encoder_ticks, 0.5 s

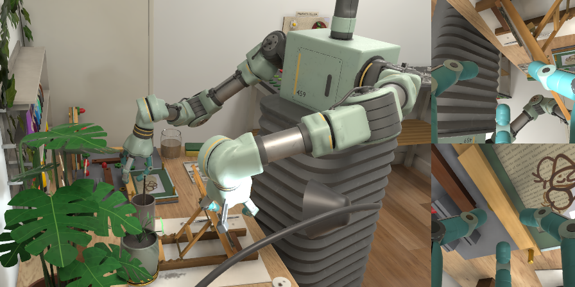R joints 32 34 -26 100 81 -132 -28, 524 -333 65, 22 -13 -97, -17 97 -17, 41, tips 0 -29 147, 25 14 147, -25 15 147. L joints 99 29 -119 64 -66 106 -26, 506 156 235, -49 -45 -75, 87 -35 -36, 61, tips 0 39 147, 33 -19 146, -33 -19 146. Torso joints 403. Base. Camera 1058 807 763, -55 -72 -42, -81 58 6
2410,2440,1755,3185,2965,549,1729,41,0,-29,147,25,14,147,-25,15,147,3170,2379,695,2773,1303,3250,1753,61,0,39,147,33,-19,146,-33,-19,146,403,0,0,2048

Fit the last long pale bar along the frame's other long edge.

2425,2511,1745,3187,3112,428,2005,42,0,-29,147,25,15,146,-25,15,147,3169,2378,695,2772,1303,3250,1752,61,0,39,147,33,-19,146,-34,-20,146,403,0,0,2048
